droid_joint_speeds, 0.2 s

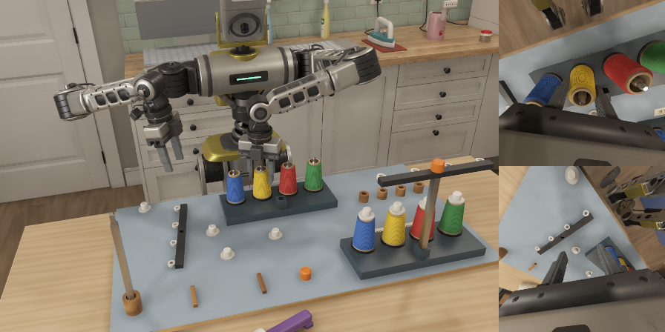R joints 82 75 -63 130 102 -97 -4, 331 -257 1076, 8 14 -99, -87 49 0, 56. L joints 106 10 -107 110 -79 72 -114, 327 -21 984, 0 0 -100, 50 87 0, 45. Torso joints 450. Base. Camera 1401 -266 1652, -85 17 -50, 22 98 -4

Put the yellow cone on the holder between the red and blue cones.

[0.00, 0.00, 0.00, -0.01, 0.00, 0.00, -0.01, 0.49, -0.02, -0.01, -0.01, -0.02, -0.01, -0.01, 0.00, 0.63, 0.000, 0.000, 0.000, 0.00]
